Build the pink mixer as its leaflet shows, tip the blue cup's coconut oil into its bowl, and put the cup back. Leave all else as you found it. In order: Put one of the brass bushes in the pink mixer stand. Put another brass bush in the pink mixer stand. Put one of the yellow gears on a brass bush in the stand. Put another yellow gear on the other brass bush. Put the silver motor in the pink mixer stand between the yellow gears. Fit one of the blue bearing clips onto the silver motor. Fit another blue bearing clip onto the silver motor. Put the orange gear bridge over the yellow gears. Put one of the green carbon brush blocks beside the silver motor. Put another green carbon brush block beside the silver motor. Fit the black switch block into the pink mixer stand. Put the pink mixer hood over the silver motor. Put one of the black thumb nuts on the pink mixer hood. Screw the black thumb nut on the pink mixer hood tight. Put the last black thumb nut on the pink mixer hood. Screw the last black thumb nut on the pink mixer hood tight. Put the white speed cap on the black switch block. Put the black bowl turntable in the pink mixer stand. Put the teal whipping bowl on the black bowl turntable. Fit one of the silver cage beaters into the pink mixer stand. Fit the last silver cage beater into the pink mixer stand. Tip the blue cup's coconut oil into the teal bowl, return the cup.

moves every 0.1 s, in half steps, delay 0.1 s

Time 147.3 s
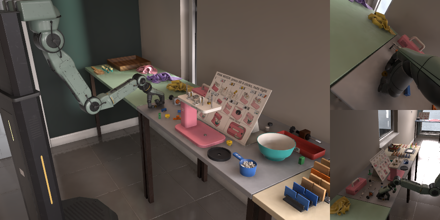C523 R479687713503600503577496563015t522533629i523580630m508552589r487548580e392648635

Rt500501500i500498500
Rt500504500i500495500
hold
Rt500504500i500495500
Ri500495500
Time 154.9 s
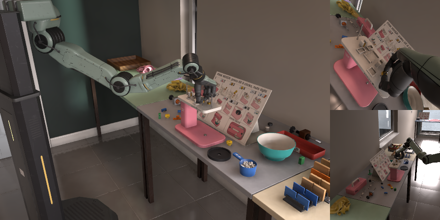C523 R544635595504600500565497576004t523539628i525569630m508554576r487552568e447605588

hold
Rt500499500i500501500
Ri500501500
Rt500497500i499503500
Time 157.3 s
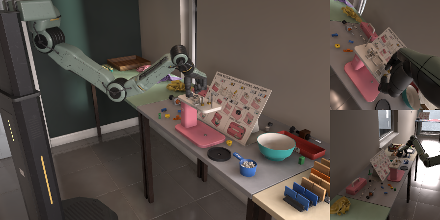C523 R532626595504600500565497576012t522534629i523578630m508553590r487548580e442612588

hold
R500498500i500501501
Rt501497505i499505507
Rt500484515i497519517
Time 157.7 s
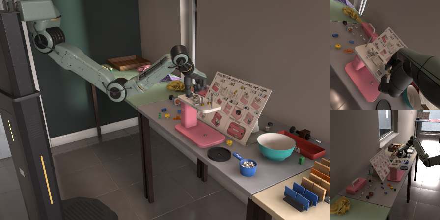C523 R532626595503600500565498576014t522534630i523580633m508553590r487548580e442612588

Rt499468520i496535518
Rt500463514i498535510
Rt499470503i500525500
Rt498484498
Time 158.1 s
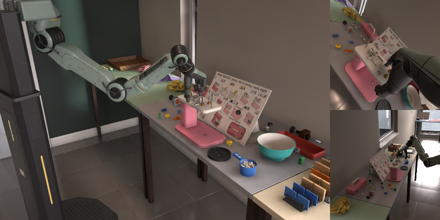C523 R532626595503600500565498576069t522498650i519618650m508553590r487548580e442612588

Rt497493498
hold
hold
Rt500499500
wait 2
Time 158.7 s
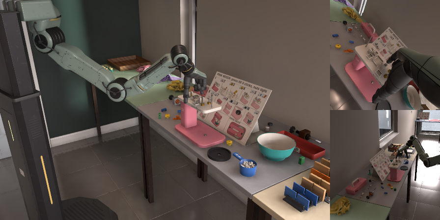C523 R532626595503600500565498576083t519487647i520625648m508553590r487548580e442612588

hold
hold
hold
R499508517500498500500t500503501i500492502
R500516536500496497500t500506501i500489502
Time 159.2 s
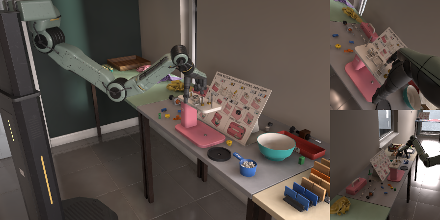C523 R532626597503600501565497576082t519487648i520623649m508553590r487548580e442613589

R502516555498492496500t500509501i500487501
R504510572500488497500t500510500i500489500
R509496589501484496500t500510500i500490500
R512480597502480494500t500510500i500490500
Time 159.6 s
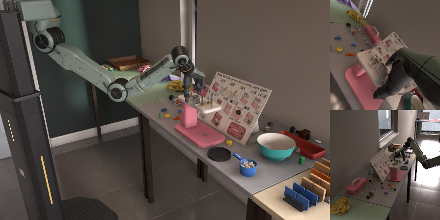C523 R533628612506600501558496581061t520500649i520607650m508553590r487548580e442614596

R516466602502478494500t500511500i500489500
R517462601501478496500t500511500i500489500
R516470595498480496500t500511500i500489500
R514484588495484496500t500511500i500494500
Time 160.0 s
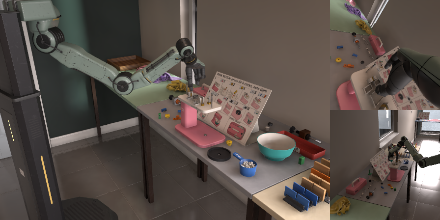C523 R536621634509600502543495590041t520513649i520593650m508553589r487548580e448607606

R512502578492488494500t500511500i500495500
R505516571489490494500t500504500i500499500
R493532561487492494500t500501499i500494499m500500499r500500499
R480542553488494496500t500499500i499499500m500500501r500501500
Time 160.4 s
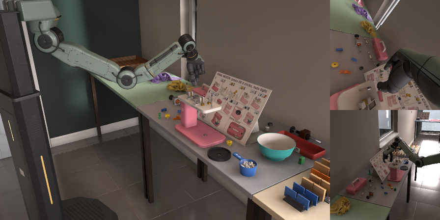C523 R538625650513599494536501593031t520521649i520589650m508553589r487548579e448606617

R461552549491496498500t500503500i499498500m500500501
R442560544493496499500t500504500m500500501r500500501
R426568538496498499500i500496500
R418574532t501510498i502489498m500500497r500500497
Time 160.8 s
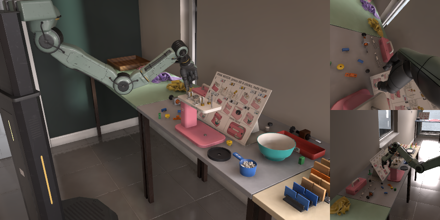C523 R526638660514598489533506594027t520524648i519587650m508552590r487548580e438620623

R418580526501500496500t500501500i500499500m500501500r500500499
R420584523502500494500m500500501r500500501
R427584518502502491500i499506501r500500502
R434582516502502491500r500500501
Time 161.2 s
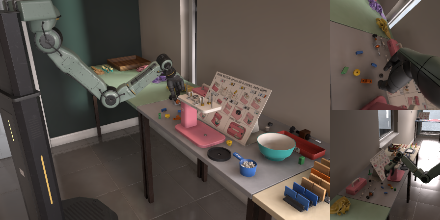C523 R506658665521597490535502594025t520526648i520586650m508552590r487549580e417638623

R447576512503502492500
R465566508502500494500
R479550504
R488536503500500500500
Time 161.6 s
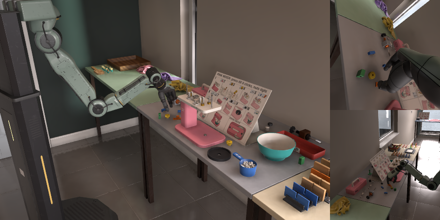C523 R500670667524597491535500594025t520525648i520587650m508552590r487549580e403646621

R496518502
hold
hold
hold
R492516504
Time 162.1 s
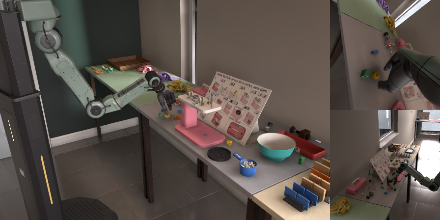C523 R499673667524597491535500594025t520525648i520587650m508552590r487549580e402647621

R485534506501502498500
R489538504
R496530502
R500516500
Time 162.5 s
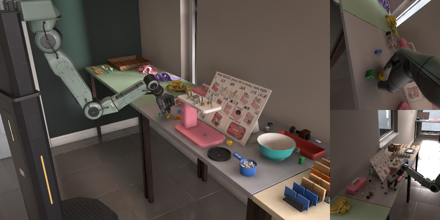C523 R497679668524597491536500593025t520525648i520587650m508552590r487549580e398649620

R500506500
hold
Rt500501500i500498500
Rt500505500i500495500
hold
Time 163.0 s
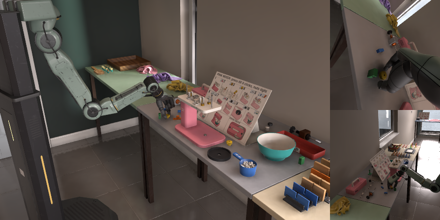C523 R497681668524597491536499593024t520526648i520586650m508552590r487549580e398649620

Ri500495500
Rt500503500i501495500
Rt500503500i501495500
Rt500503500i501495500
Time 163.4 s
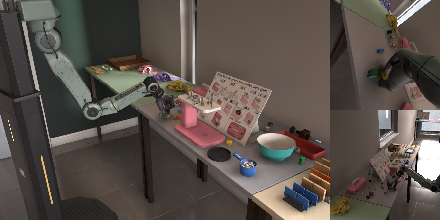C523 R497681668524597491536499593016t520531648i521580650m508552590r487549580e398649620

Rt500503500i500495500
Rt499500500i500498500
Rt500504499i500495498m500500499r500500499
Rt500510498i501490497m500500496r500500496
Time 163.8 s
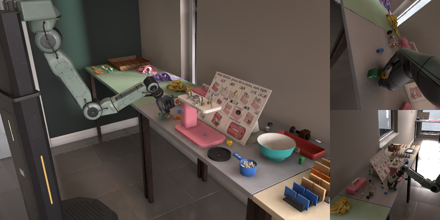C523 R497681668524597491536499593014t519532649i521577650m508552590r487549580e398649620

Rt502515496i502486495
Ri502487496m500500496r500500496
Rt501515496i502486496m500500496r500500497
Rm500500496r500500497
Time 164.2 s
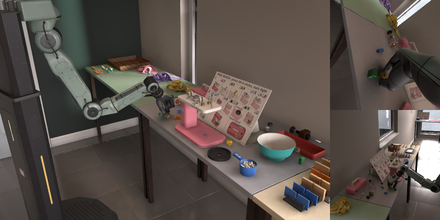C523 R497681668524597491536499593011t520534648i521575649m508552585r487549575e398649620

Rm500500496r500500497
Rm500500496r500501497
R500498500
R500486500m500500496r500501497
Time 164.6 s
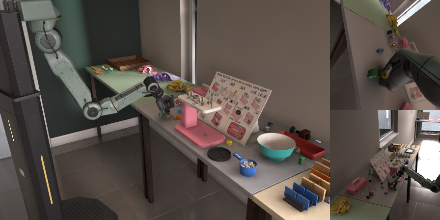C523 R497681668524597491536499593011t520534648i521575650m508553580r487549571e398649620

R500472500
R501458498
R499448494m500501498r500501498
R501442480500502500500
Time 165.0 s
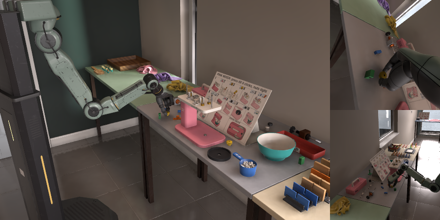C523 R497674668525597491536499593011t520534648i521575650m508553577r487550569e400648621

R503438461500504500500
R504434437500506500500
R505430420501508498500
R507428408501510498500
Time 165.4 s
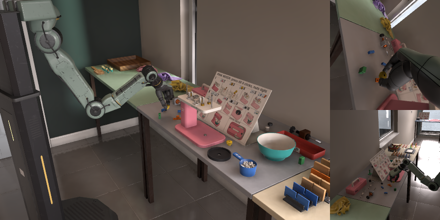C523 R498659657525596491539498592011t520534648i521575650m508554575r487551567e404646617

R509428402501510498500
R514430402500512500500
R522430402502512501500
R532432402500512503500
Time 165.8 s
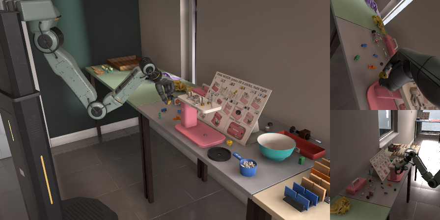C523 R500643636526596491546496589011t520534648i521575650m508554575r487551567e411643609

R544436407499512502500
R560442415498512503500
R575448422498514503500
R586452430498514503500
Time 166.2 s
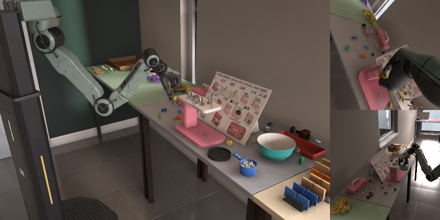C523 R511630616523597488554497584011t520534648i521575650m508554575r487551567e426632601

R591454437498514503500
R589460446497514500500
R583468454498512499500
R568480462500510497500
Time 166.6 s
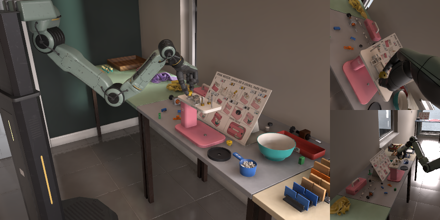C523 R531620602519597485563499578011t520534648i521575650m508554575r487551567e441616595

R552492470499508494500
R533508481498506496500
R520518491
R508516499
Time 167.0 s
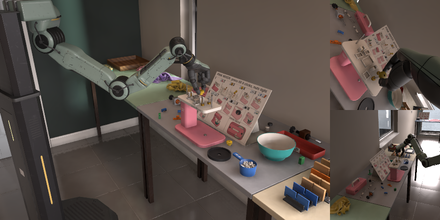C523 R541620596519597484567499575011t520534648i521575650m508554575r487551567e444611593

R502506501
R499500502500500497500
hold
hold
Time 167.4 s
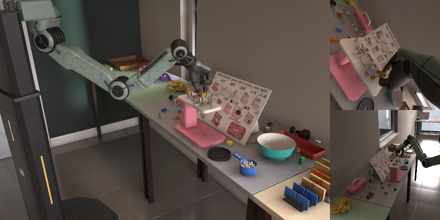C523 R542621596520597484567498575011t520534648i521575650m508554575r487551567e443612593

R502504501
R503508502
R503506502
R502504501
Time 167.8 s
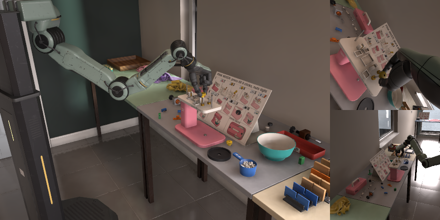C523 R542622596520597484567498575011t520534648i521575650m508554575r487551567e443612594

R500504500
R500506500
R500504500
R500506500
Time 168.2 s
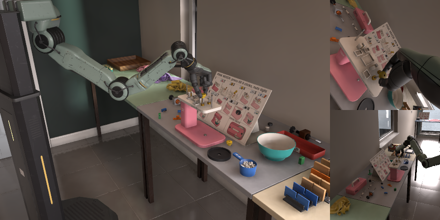C523 R542623596521597484567498575011t520534648i521575650m508554575r487551567e443613594

R500510500
R500510500
R499510502
R499512502
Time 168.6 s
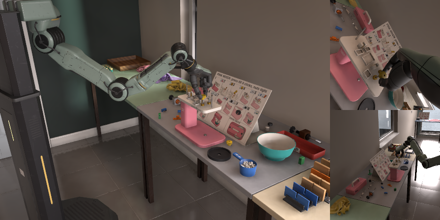C523 R542625596520597484567498575011t520534648i521575650m508554575r487551567e442614594

R500512500
R500512500
R500510500
R500510500
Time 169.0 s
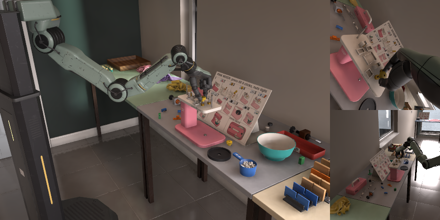C523 R542628596520597484567498575011t520534648i521575650m508554575r487551567e441615594

R500510500
R500510500
R500510500
R500510500
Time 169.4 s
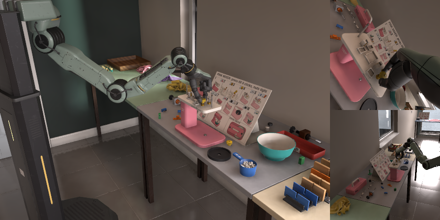C523 R542630596521597484567498575011t520534648i521575650m508554575r487551567e440616594

hold
R500502500
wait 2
Rt500507498i501493498
Rt500499500i500499500
Ri500501500
hold
R500502500t500499500i500501500
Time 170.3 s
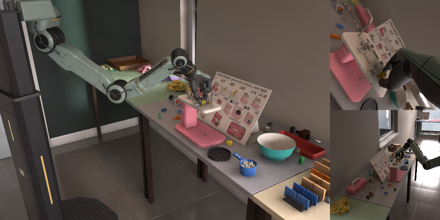C523 R542631596521597484567498575014t519532648i521577650m508554575r487551567e440616594

Ri500501500
Rt500496500i499504500
hold
Ri499504500m500499503r500499503
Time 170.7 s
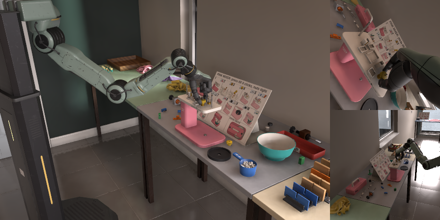C523 R542631596520597484567498575019t519529648i520580650m508554575r487551567e440617594

Ri500503500m500498508r500499506
Rm500498509r500498509
Ri500501500m500500507
Rm500500503r500499506
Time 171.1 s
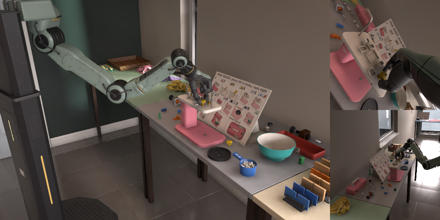C523 R542631596520597484567498575020t519529648i520584650m508551584r487549576e440617594

Rm500500503
Rm500500503
R500490500
R500470500m500501502
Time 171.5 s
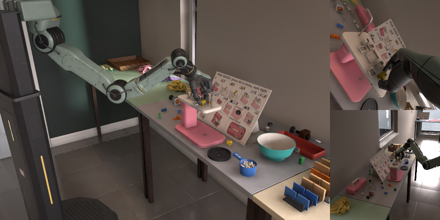C523 R542631596521597484567498575020t519528648i520584650m508551588r487548579e440616594

R494458501m500501502
R487454500
R474456500
R456462501
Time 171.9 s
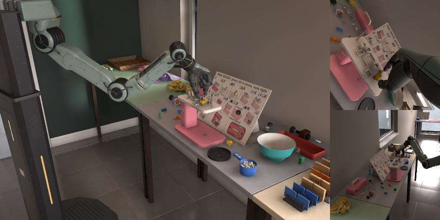C523 R539621596521596484567498575021t519528648i520584650m508552589r487548579e442614593

R450470501
R456474501
R470482499
hold
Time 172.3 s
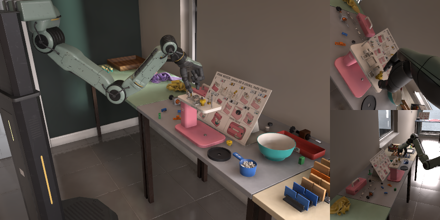C523 R530615597521596484567498575021t519528648i520584650m508552589r487548579e439617593

R498500499
hold
hold
B500500498
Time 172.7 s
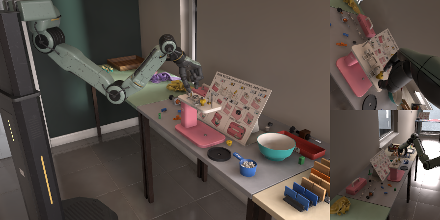C523 R530615596521597484567498575021t519528648i520584650m508552589r487548579e440617593

B500500493
B500500486
B500500479
R500500497 B500500472
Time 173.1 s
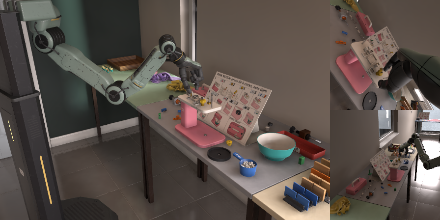C523 R530615589520596483570498572021t519528648i520584650m508552589r487548579e439617589

B500500465
B500500459
B500500454
R500500497 B500500449
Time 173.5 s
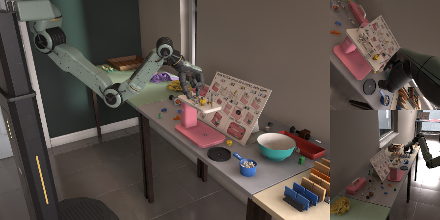C523 R528615567518597481578498563021t519528648i520584650m508552589r487548579e438617578

B500500444
B500500440
B500500438
B500500436
